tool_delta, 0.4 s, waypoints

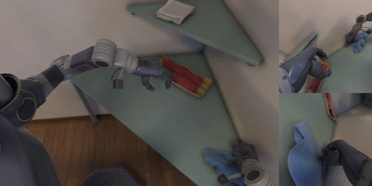R 385 759 206, 39 92 8, -6 -6 100, 0, tips 16 42 125, 24 60 124, 7 49 126, -10 40 62, -21 39 56. L 51 504 395, 31 95 1, -95 31 -6, 40, tips 15 -19 124, 24 -74 125, 6 -74 125, -10 -40 66, -21 -39 60. Base. Camera 776, -4 81 59, 100 5 0

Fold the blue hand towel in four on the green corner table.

R502499503500501500501t502523490i499492497m498488493r500500496l500500497 L500500500500500500499t500500500i500500500m500500500r500500499l500500500 B500500500
